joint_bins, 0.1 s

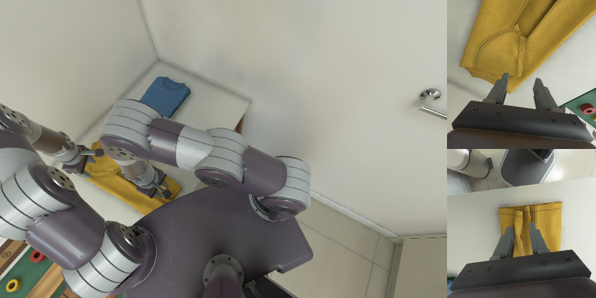R joints -56 61 1 104 2 18 11, 273 131 83, -5 -5 -100, -67 74 0, 33. L joints 22 49 23 87 -20 16 66, 458 374 101, 6 13 -99, -93 37 -1, 52. Torso joints 818. Base. Camera -1 -20 872, 40 -16 -90, -37 -93 0

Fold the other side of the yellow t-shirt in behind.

128 128 128 128 128 128 128 95 128 128 128 128 128 128 128 134 128 128 128 128
